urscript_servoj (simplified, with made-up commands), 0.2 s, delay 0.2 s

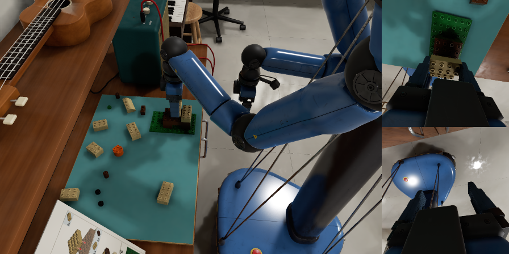R joints 0 -41 138 0 -97 0, 191 -216 741, 0 0 -100, 0 -100 0, 94. L joints -46 26 85 0 -110 47, 428 -145 798, 0 0 -100, 1 -100 0, 62. Torso joints 594. Base. Camera 331 558 1510, 4 -65 -76, -100 -8 1
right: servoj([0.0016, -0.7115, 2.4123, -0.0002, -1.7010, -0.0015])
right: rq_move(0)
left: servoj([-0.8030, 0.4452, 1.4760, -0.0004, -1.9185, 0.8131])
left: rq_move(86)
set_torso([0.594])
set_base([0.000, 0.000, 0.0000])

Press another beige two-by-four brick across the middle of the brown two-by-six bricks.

left: servoj([-0.8048, 0.4317, 1.4396, -0.0006, -1.8680, 0.8141])
left: rq_move(116)
set_base([0.000, 0.000, 0.0001])
